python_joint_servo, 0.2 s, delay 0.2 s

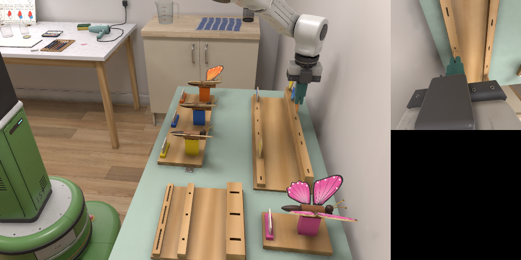R joints 26 87 -121 76 95 -59 146, 938 15 129, 0 0 -100, -99 11 0, 2. Torso joints 605. Base. Camera 630 -910 638, -2 83 -56, 100 2 -2
arm.servo_j([0.460, 1.524, -2.111, 1.335, 1.661, -1.035, 2.547])
arm.gripper.move(0.002)
torso.move(0.605)
base.move(0.000, 0.000, 0.000)

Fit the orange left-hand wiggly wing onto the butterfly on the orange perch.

arm.servo_j([0.468, 1.587, -2.081, 1.429, 1.680, -1.105, 2.547])
arm.gripper.move(0.000)
